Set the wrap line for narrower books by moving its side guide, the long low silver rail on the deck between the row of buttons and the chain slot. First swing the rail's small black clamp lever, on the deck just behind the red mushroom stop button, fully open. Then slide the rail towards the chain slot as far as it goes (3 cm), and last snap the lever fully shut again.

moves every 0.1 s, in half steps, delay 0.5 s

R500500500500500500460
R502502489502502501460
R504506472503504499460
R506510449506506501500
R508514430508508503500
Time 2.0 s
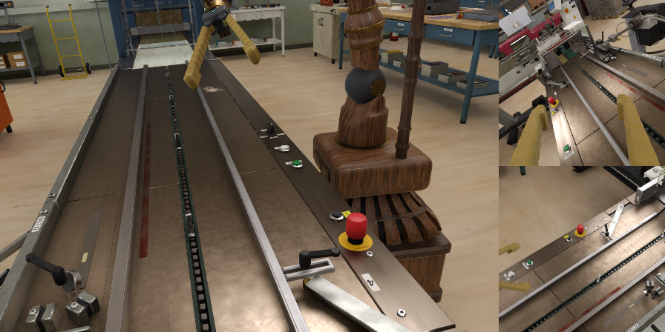C526 R483545471505547412407534513140

R513518414511512502460
R516520402511516502460
R518520396510516504460
R519520397510516504460
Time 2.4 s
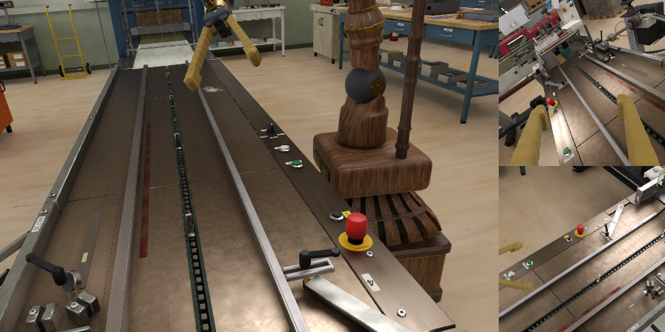C526 R484547467503548412407534515139

R519520397510518504460
R522520396508518505460
R525520395508518505460
R525518395508520505460
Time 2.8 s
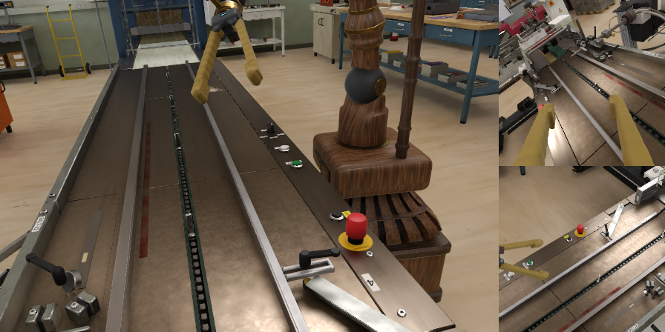C526 R487551447495555417408530526106

R528520398508520505460
R530520399508520505460
R532518400506522506460
R532516400506522506461
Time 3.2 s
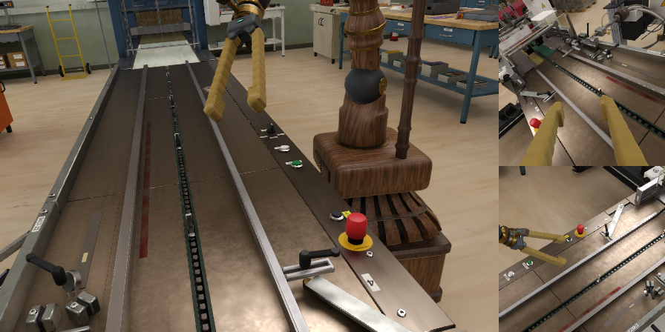C526 R491556424483561423412525540070

R536512400505522508500
R541510400505524508500
R544510403504524509500
R546514404502524508500
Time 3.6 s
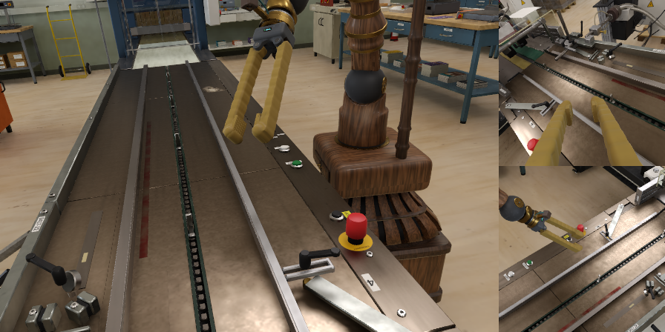C526 R497561402469566431418518555034

R551516407501526510500
R556518410501526510500
R558518414500526512500
R559522417500528512500
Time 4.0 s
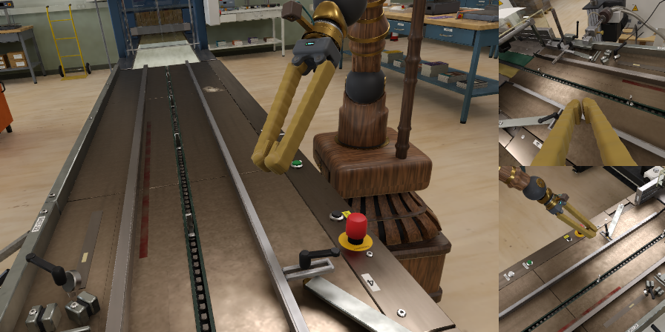C526 R506565381453567442429511569000

R556528424500528512500
R550534435498524511500
R538532450497518508500
R528524466499514506500
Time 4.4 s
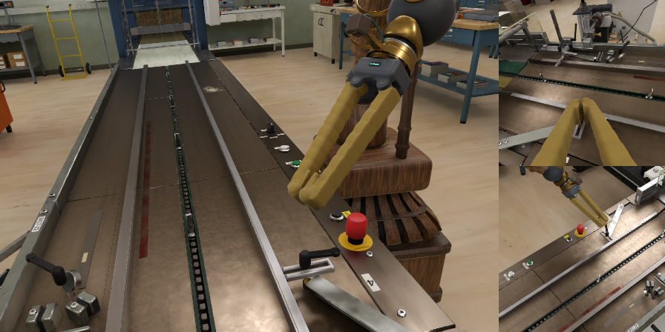C526 R517568361439564454443505582000

R516514482500508504500
R507506493
hold
hold
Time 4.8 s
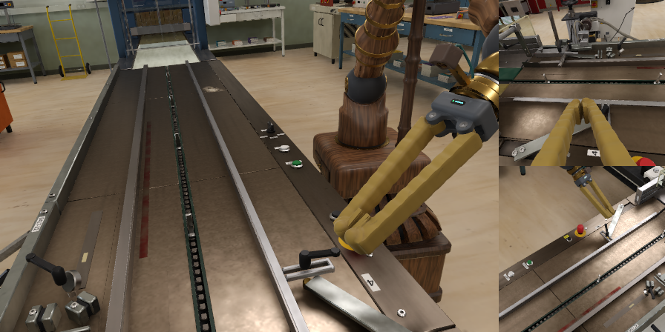C526 R529575345426559468460501592000

R497500501
R490510501
R483522501
R476528504
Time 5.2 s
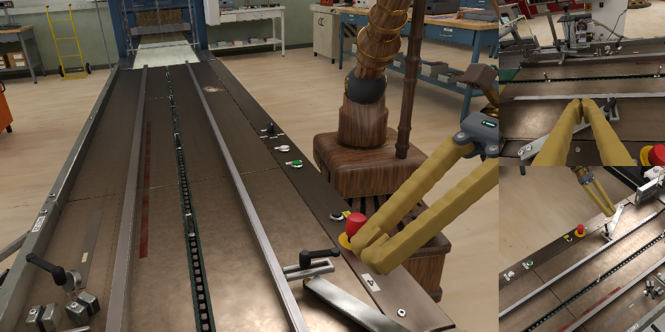C526 R532578342423557472465500594000

R473528509
R477522511
R481516512
R489508514
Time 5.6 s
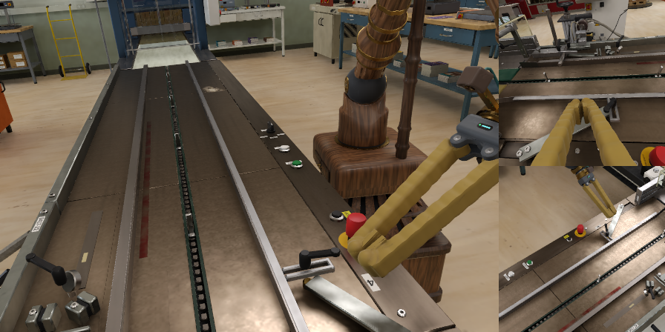C526 R531579342423557471465500594000

R498504515500496500500
R504498517500490500500
R506498520500486500500
R505498529500484500500
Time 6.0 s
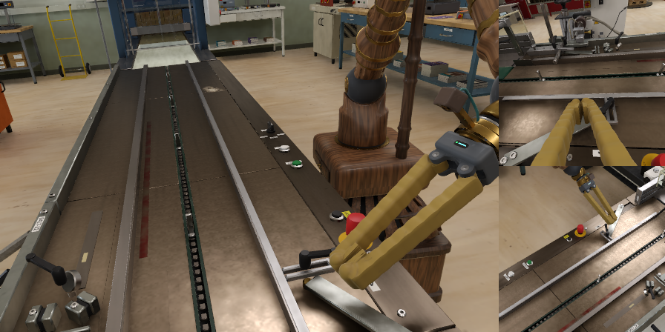C526 R526585343423557471465500594000

R504498535500482500500
R500498531501480498500
R495500530501478498500
R493500531500478500500
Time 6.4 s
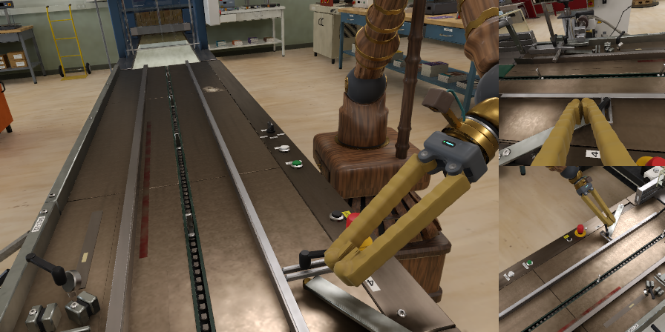C526 R525586346425557467460500592000

R491500530500478500500
R490500524503480499500
R489500521503484499500
R489500517500490500500
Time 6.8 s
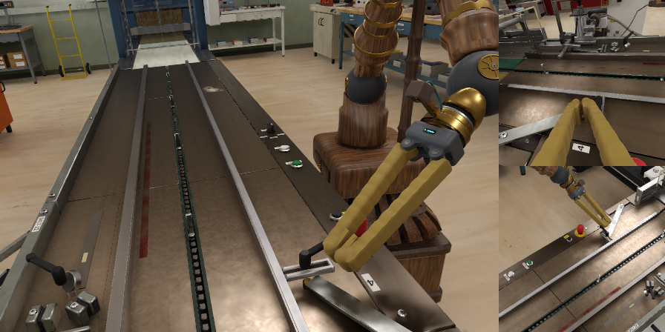C526 R526586352430557457448501585000

R487500513
R488500511
hold
hold
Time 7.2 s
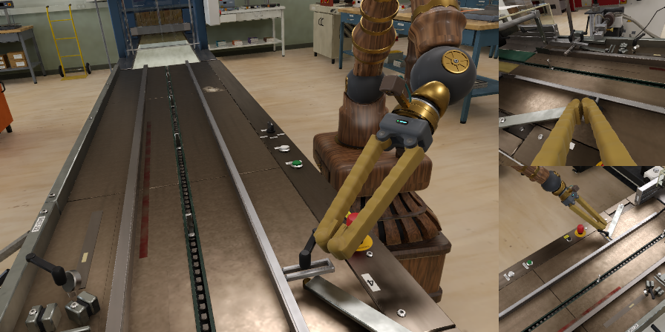C526 R524586358438557447435500576000

R506490509
R518482513
R513476532
R502476546
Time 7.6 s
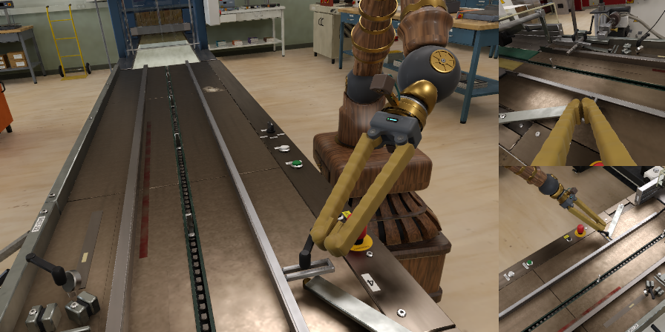C526 R523586359440557444432501573000

R480492558
R460512560
R449536548
R445546532
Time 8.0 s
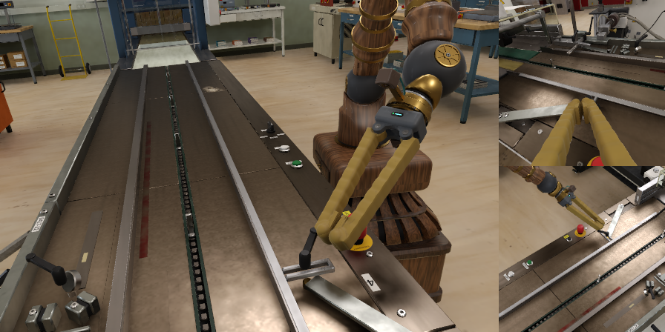C526 R526583361440557444432500574000

R448548512
R457542501
R467530496
R474516496
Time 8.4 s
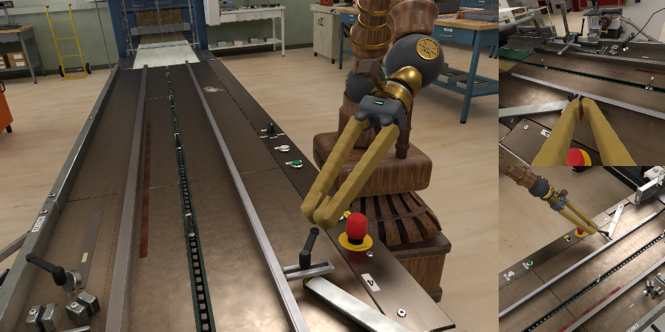C526 R520584373440557444432501574000

R479508496
R480502495
R477498495
R474498493
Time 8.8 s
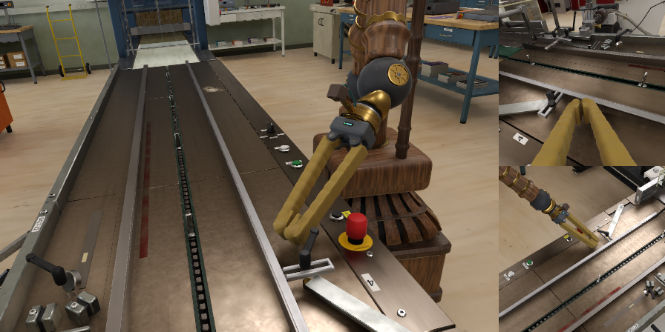C526 R510593375440557444432500574000

R471498494
R473500495
R477500495
R482500496
